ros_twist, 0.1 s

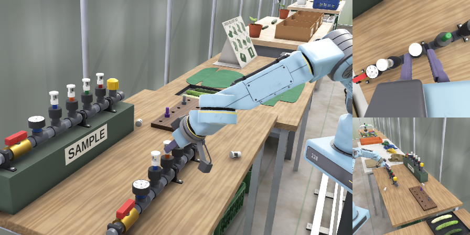R 749 46 126, 33 -60 -73, -86 -50 2, 31. Base. Camera 1078 882 571, -35 -86 -37, -93 36 5

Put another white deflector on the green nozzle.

twist: {linear: {x: -0.113, y: -0.013, z: 0.107}, angular: {x: 0.15, y: 0.60, z: 0.27}}
gripper: {position: 0.031}
cmd_vel: {linear: {x: 0.000, y: 0.000}, angular: {z: 0.00}}
